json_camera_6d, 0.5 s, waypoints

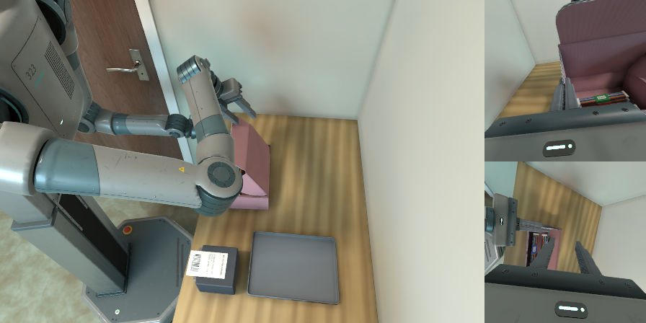R 6 -143 1052, 51 34 79, 86 -25 -45, 53. L 17 -78 1198, 97 19 14, -7 79 -61, 2. Base. Camera 1794, -5 -62 -78
{"right": {"position": [0.006, -0.143, 1.052], "rotation": [-0.044, -0.908, 0.417, 0.859, -0.247, -0.449], "gripper": 0.053}, "left": {"position": [0.017, -0.078, 1.198], "rotation": [0.223, -0.586, -0.779, -0.068, 0.788, -0.612], "gripper": 0.002}, "base": [0.000, 0.000, 0.000]}

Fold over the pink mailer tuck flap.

{"right": {"position": [-0.005, -0.109, 1.097], "rotation": [-0.051, -0.906, 0.420, 0.895, -0.228, -0.384], "gripper": 0.054}, "left": {"position": [0.018, -0.079, 1.197], "rotation": [0.227, -0.581, -0.782, -0.064, 0.792, -0.607], "gripper": 0.000}, "base": [0.000, 0.000, 0.000]}
